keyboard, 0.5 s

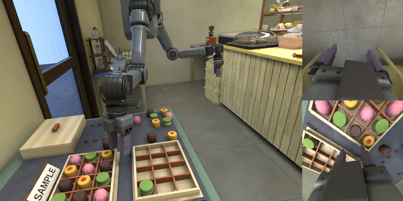R -135 369 488, -7 99 -10, -79 0 61, 48. L 520 430 1488, 0 100 0, -14 0 -99, 94. Base. Camera 1369, -3 39 92, 100 8 0

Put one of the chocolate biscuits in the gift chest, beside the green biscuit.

R> a63 f2 w91
